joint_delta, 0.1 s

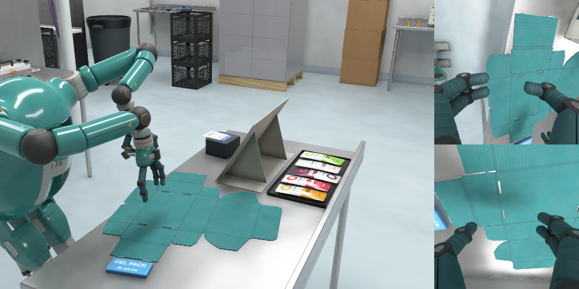R joints 102 54 -70 94 87 -89 -27, 550 -130 131, 14 0 -99, 1 100 0, 95, tips 0 -56 146, 12 56 147, -12 56 147. L joints 122 69 -97 139 77 -72 -81, 403 141 124, 34 0 -94, 94 0 34, 48, tips 0 33 130, 12 -32 131, -12 -32 131. Torso joints 437. Base. Camera 1082 -1307 797, -24 90 -37, 96 27 1

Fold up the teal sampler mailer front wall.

R501500500502500500502501t500500500i500500500m500500500 L500502500502500500501499t500500500i500499500m500499500 B510479510
